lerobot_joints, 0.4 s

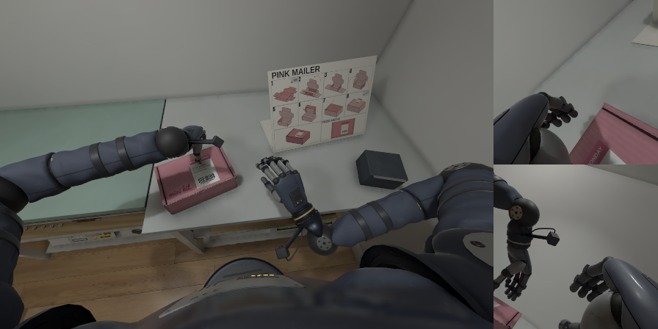R joints 49 55 -120 131 -86 -80 117, 381 -102 957, 84 39 -38, 34 16 93, 39, tips 15 20 125, 21 74 125, 4 74 125, -12 74 122, -28 76 110. L joints 69 37 -89 112 29 -71 75, 543 78 899, 10 -2 -99, -98 15 -10, 77, tips 13 -2 124, 21 -94 125, 4 -94 126, -13 -95 122, -27 -94 107. Torso joints 712. Base. Head -9 56. Camera 119 -12 1411, 55 -9 -83, -16 -99 0
{"right_j1.pos": 48.9, "right_j2.pos": 55.1, "right_j3.pos": -119.6, "right_j4.pos": 131.0, "right_j5.pos": -85.7, "right_j6.pos": -80.4, "right_j7.pos": 116.7, "right_grip.pos": 41, "right_thumb_x.pos": 15.2, "right_thumb_y.pos": 19.6, "right_thumb_z.pos": 124.6, "right_index_x.pos": 21.2, "right_index_y.pos": 73.8, "right_index_z.pos": 125.2, "right_middle_x.pos": 3.8, "right_middle_y.pos": 74.3, "right_middle_z.pos": 125.4, "right_ring_x.pos": -12.3, "right_ring_y.pos": 74.5, "right_ring_z.pos": 121.6, "right_little_x.pos": -27.6, "right_little_y.pos": 76.4, "right_little_z.pos": 109.6, "left_j1.pos": 68.6, "left_j2.pos": 36.8, "left_j3.pos": -88.5, "left_j4.pos": 111.6, "left_j5.pos": 28.7, "left_j6.pos": -71.1, "left_j7.pos": 75.3, "left_grip.pos": 80, "left_thumb_x.pos": 12.8, "left_thumb_y.pos": -2.2, "left_thumb_z.pos": 124.3, "left_index_x.pos": 20.8, "left_index_y.pos": -93.8, "left_index_z.pos": 125.3, "left_middle_x.pos": 4.2, "left_middle_y.pos": -93.8, "left_middle_z.pos": 125.6, "left_ring_x.pos": -12.6, "left_ring_y.pos": -94.6, "left_ring_z.pos": 122.1, "left_little_x.pos": -27.3, "left_little_y.pos": -94.5, "left_little_z.pos": 107.2, "t1.pos": 712.2, "forward.pos": 0.0, "left.pos": 0.0, "turn_left.pos": 0.0, "pan.pos": -9.5, "tilt.pos": 56.4}

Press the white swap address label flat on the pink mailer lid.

{"right_j1.pos": 49.0, "right_j2.pos": 55.1, "right_j3.pos": -119.6, "right_j4.pos": 131.0, "right_j5.pos": -85.6, "right_j6.pos": -80.4, "right_j7.pos": 116.6, "right_grip.pos": 41, "right_thumb_x.pos": 15.3, "right_thumb_y.pos": 19.3, "right_thumb_z.pos": 124.6, "right_index_x.pos": 21.2, "right_index_y.pos": 73.9, "right_index_z.pos": 125.1, "right_middle_x.pos": 3.5, "right_middle_y.pos": 74.7, "right_middle_z.pos": 125.4, "right_ring_x.pos": -12.2, "right_ring_y.pos": 74.1, "right_ring_z.pos": 121.5, "right_little_x.pos": -27.6, "right_little_y.pos": 75.9, "right_little_z.pos": 109.6, "left_j1.pos": 66.7, "left_j2.pos": 36.8, "left_j3.pos": -89.0, "left_j4.pos": 116.1, "left_j5.pos": 25.7, "left_j6.pos": -74.6, "left_j7.pos": 78.3, "left_grip.pos": 85, "left_thumb_x.pos": 16.9, "left_thumb_y.pos": 2.7, "left_thumb_z.pos": 124.3, "left_index_x.pos": 20.8, "left_index_y.pos": -94.0, "left_index_z.pos": 125.3, "left_middle_x.pos": 4.3, "left_middle_y.pos": -93.9, "left_middle_z.pos": 125.6, "left_ring_x.pos": -12.9, "left_ring_y.pos": -95.2, "left_ring_z.pos": 122.1, "left_little_x.pos": -27.7, "left_little_y.pos": -95.3, "left_little_z.pos": 107.0, "t1.pos": 711.8, "forward.pos": 0.0, "left.pos": 0.0, "turn_left.pos": 0.0, "pan.pos": -9.3, "tilt.pos": 56.3}
